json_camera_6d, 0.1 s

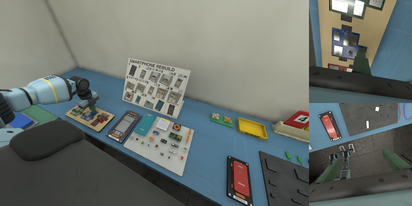R 459 205 131, 0 73 68, 88 32 -35, 110. L -392 52 728, 0 74 68, 44 -61 66, 0. Base. Head 29 43. Camera 1380, 0 -73 -68
{"right": {"position": [0.459, 0.205, 0.131], "rotation": [0.478, -0.601, 0.641, 0.878, 0.324, -0.352], "gripper": 0.110}, "left": {"position": [-0.392, 0.052, 0.728], "rotation": [-0.899, -0.296, 0.323, 0.438, -0.609, 0.661], "gripper": 0.000}, "base": [0.000, 0.000, 0.000], "head": [0.499, 0.751]}

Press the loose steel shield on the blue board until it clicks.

{"right": {"position": [0.458, 0.205, 0.131], "rotation": [0.478, -0.601, 0.641, 0.878, 0.324, -0.352], "gripper": 0.110}, "left": {"position": [-0.392, 0.061, 0.736], "rotation": [-0.899, -0.296, 0.324, 0.439, -0.609, 0.661], "gripper": 0.000}, "base": [0.000, 0.000, 0.000], "head": [0.499, 0.751]}
